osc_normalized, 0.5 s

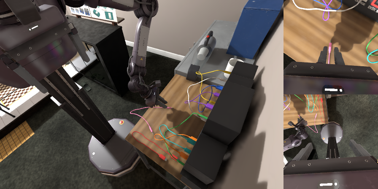R 308 -5 495, 0 0 -100, 0 -100 0, 110. L 385 293 42, 56 32 -77, 50 -87 0, 20. Base. Camera 627 -61 676, -49 41 -77, 77 61 -16

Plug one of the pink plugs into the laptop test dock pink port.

[0.000, 0.000, 0.000, 0.000, 0.000, 0.000, -1.00, 0.055, 0.041, -0.079, 0.008, -0.001, -0.051, 0.64, 0.000, 0.000, 0.000]
